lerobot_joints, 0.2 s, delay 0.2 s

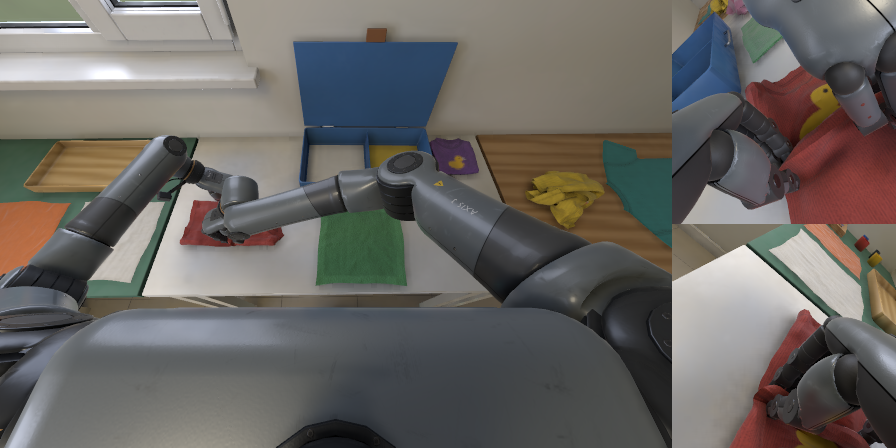R joints 71 -4 -93 73 66 -35 8, 377 312 20, 1 0 -100, -1 100 0, 3, tips 16 34 124, 24 53 126, 6 53 126, -13 49 122. L joints 15 55 -20 92 93 -78 -77, 493 317 20, 0 0 -100, -2 100 0, 2, tips 16 -37 124, 24 -58 124, 6 -53 126, -13 -49 121. Torso joints 671. Base. Head 0 63. Camera 112 -1 626, 46 0 -89, 0 -100 0
{"right_j1.pos": 71.4, "right_j2.pos": -3.8, "right_j3.pos": -93.3, "right_j4.pos": 73.2, "right_j5.pos": 65.8, "right_j6.pos": -34.7, "right_j7.pos": 7.6, "right_grip.pos": 3, "right_thumb_x.pos": 16.5, "right_thumb_y.pos": 34.1, "right_thumb_z.pos": 124.4, "right_index_x.pos": 24.0, "right_index_y.pos": 53.2, "right_index_z.pos": 125.5, "right_middle_x.pos": 5.6, "right_middle_y.pos": 53.4, "right_middle_z.pos": 125.7, "right_ring_x.pos": -12.7, "right_ring_y.pos": 48.9, "right_ring_z.pos": 121.6, "left_j1.pos": 14.7, "left_j2.pos": 55.4, "left_j3.pos": -20.0, "left_j4.pos": 91.8, "left_j5.pos": 92.9, "left_j6.pos": -77.7, "left_j7.pos": -76.6, "left_grip.pos": 2, "left_thumb_x.pos": 16.0, "left_thumb_y.pos": -37.1, "left_thumb_z.pos": 123.6, "left_index_x.pos": 24.5, "left_index_y.pos": -57.6, "left_index_z.pos": 124.1, "left_middle_x.pos": 5.6, "left_middle_y.pos": -53.4, "left_middle_z.pos": 125.9, "left_ring_x.pos": -12.8, "left_ring_y.pos": -49.2, "left_ring_z.pos": 120.8, "t1.pos": 671.1, "forward.pos": 0.0, "left.pos": 0.0, "turn_left.pos": 0.0, "pan.pos": -0.1, "tilt.pos": 63.0}

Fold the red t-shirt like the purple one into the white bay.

{"right_j1.pos": 72.0, "right_j2.pos": -2.9, "right_j3.pos": -92.6, "right_j4.pos": 74.9, "right_j5.pos": 65.4, "right_j6.pos": -35.7, "right_j7.pos": 8.6, "right_grip.pos": 0, "right_thumb_x.pos": 21.4, "right_thumb_y.pos": 69.3, "right_thumb_z.pos": 108.8, "right_index_x.pos": 21.9, "right_index_y.pos": 33.4, "right_index_z.pos": 116.5, "right_middle_x.pos": 5.6, "right_middle_y.pos": 41.7, "right_middle_z.pos": 119.7, "right_ring_x.pos": -13.2, "right_ring_y.pos": 47.5, "right_ring_z.pos": 121.0, "left_j1.pos": 14.5, "left_j2.pos": 56.3, "left_j3.pos": -19.3, "left_j4.pos": 93.2, "left_j5.pos": 93.4, "left_j6.pos": -78.3, "left_j7.pos": -75.5, "left_grip.pos": 0, "left_thumb_x.pos": 21.4, "left_thumb_y.pos": -68.5, "left_thumb_z.pos": 109.0, "left_index_x.pos": 23.5, "left_index_y.pos": -42.2, "left_index_z.pos": 117.5, "left_middle_x.pos": 5.6, "left_middle_y.pos": -40.6, "left_middle_z.pos": 119.6, "left_ring_x.pos": -12.9, "left_ring_y.pos": -49.2, "left_ring_z.pos": 120.8, "t1.pos": 670.9, "forward.pos": 0.0, "left.pos": 0.0, "turn_left.pos": 0.0, "pan.pos": -0.1, "tilt.pos": 63.0}
